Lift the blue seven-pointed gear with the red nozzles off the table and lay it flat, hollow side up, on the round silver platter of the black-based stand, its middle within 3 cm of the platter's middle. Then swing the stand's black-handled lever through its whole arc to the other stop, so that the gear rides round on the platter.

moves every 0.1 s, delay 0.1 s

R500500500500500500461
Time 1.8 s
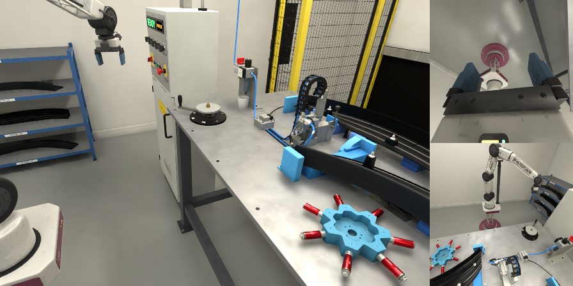C529 R380570566503600503600497501094e337465423

R503500498
R507501494500501500500
R514502487501503499500
R522503480502504499500
R530504474502505499500
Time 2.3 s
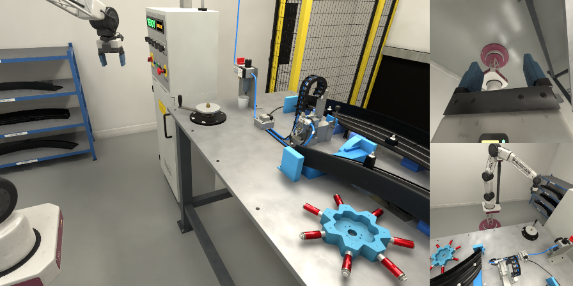C529 R384570561504600504600496498070e337465421

R537505468502506499500
R540504465502507498500
R541505464502507498500
R541505464502507498500
R541505464503507498500
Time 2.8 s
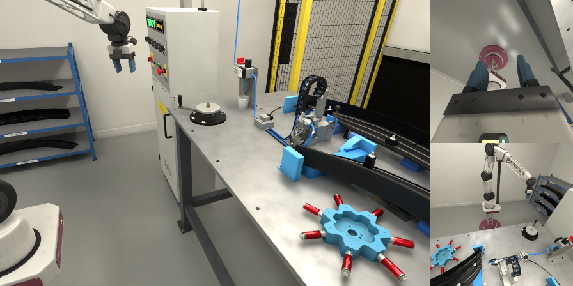C529 R404573544507599508599494486055e336464411

R541505464503507498500
R541505464502507499500
R541506465502507499500
R542505465502507498500
R541505464502507498500
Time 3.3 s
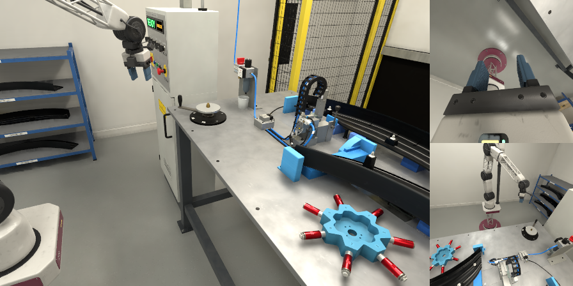C529 R426576524510599512596493473055e335464404

R541505464502507498500
R541505464502507498500
R542505464502507498500
R542505464502507498500
R542506465502507498500
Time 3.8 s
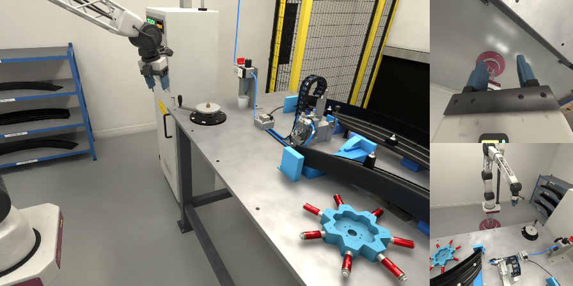C529 R448579504515598514591492460055e335464402

R541506465502507498500
R541505464502507498500
R542505464502507498500
R542505464502507498500
R542505464502507498500
